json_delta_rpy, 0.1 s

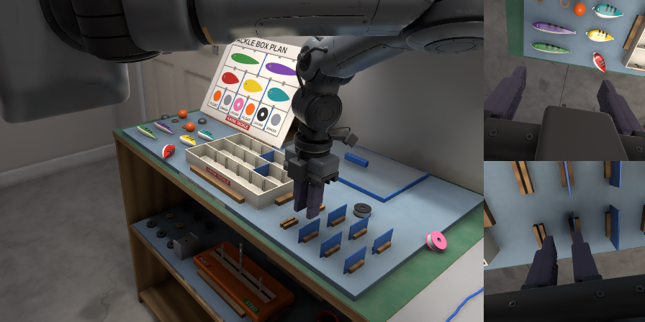R 363 -256 76, 0 0 -100, 1 -100 0, 22. L 389 366 288, 0 0 -100, 0 -100 0, 94. Base. Camera -153 -692 510, 56 70 -45, 78 -62 1

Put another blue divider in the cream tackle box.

{"right": {"position": {"x": -1.9, "y": -4.7, "z": -0.6}}}
